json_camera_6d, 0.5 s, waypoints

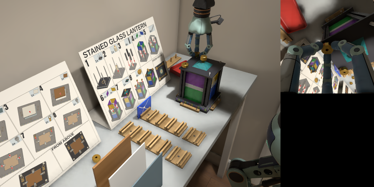R 229 -166 964, 3 81 58, -14 58 -80, 20, tips 0 -19 146, 17 8 146, -15 9 146. Base. Camera 1396, -3 -81 -58
{"arm": {"position": [0.229, -0.166, 0.964], "rotation": [0.990, 0.054, -0.129, -0.136, 0.583, -0.801], "gripper": 0.020, "thumb": [0.000, -0.019, 0.146], "index": [0.017, 0.008, 0.146], "middle": [-0.015, 0.009, 0.146]}, "base": [0.000, 0.000, 0.000]}

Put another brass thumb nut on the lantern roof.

{"arm": {"position": [0.230, -0.166, 0.964], "rotation": [0.318, 0.544, -0.776, -0.947, 0.213, -0.239], "gripper": 0.006, "thumb": [0.000, -0.004, 0.139], "index": [0.000, -0.001, 0.137], "middle": [0.001, -0.002, 0.136]}, "base": [0.000, 0.000, 0.000]}
